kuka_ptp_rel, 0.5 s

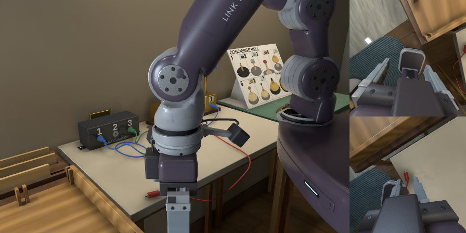R joints -8 11 40 106 31 6 -43, 446 -134 63, 28 11 -95, 36 -93 -1, 31. L joints -9 9 23 113 1 35 8, 394 122 137, 0 0 -100, 0 -100 0, 94. Torso joints 662. Base. Camera 395 483 434, 1 -94 -34, -100 -1 -1

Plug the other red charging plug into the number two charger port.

R: PTP_REL {A1 -0.72, A2 -0.65, A3 4.71, A4 -3.76, A5 4.38, A6 -0.61, A7 -4.70}
L: PTP_REL {A1 0.04, A2 0.04, A3 -0.02, A4 -0.05, A5 0.02, A6 0.04, A7 -0.06}
